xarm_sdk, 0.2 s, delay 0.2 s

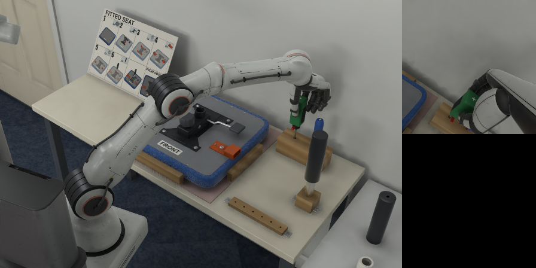R 728 -432 208, 4 2 -100, 97 -25 3, 34, tips 26 40 176, 30 96 178, 5 94 178, -18 89 173, -40 93 155. Base. Camera -748 -687 1298, 71 30 -64, 40 -92 0
arm.set_servo_cartesian([728.0, -431.7, 207.9, 178.3, -1.7, 75.8])
arm.set_gripper_position(213)
arm.move_thumb(25.6, 39.6, 176.4)
arm.move_index(29.7, 96.4, 178.3)
arm.move_middle(4.8, 93.8, 177.8)
arm.move_ring(-17.6, 89.5, 172.8)
arm.move_little(-39.6, 92.6, 155.3)
base.move(0.0, 0.0, 0.0)

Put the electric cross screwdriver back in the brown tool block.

arm.set_servo_cartesian([727.9, -431.5, 188.1, 178.2, -1.7, 75.7])
arm.set_gripper_position(119)
arm.move_thumb(26.8, 69.9, 167.0)
arm.move_index(28.3, 75.4, 172.3)
arm.move_middle(6.1, 83.4, 173.9)
arm.move_ring(-17.6, 90.3, 172.9)
arm.move_little(-39.4, 93.2, 155.3)
base.move(-0.1, 0.0, 0.0)
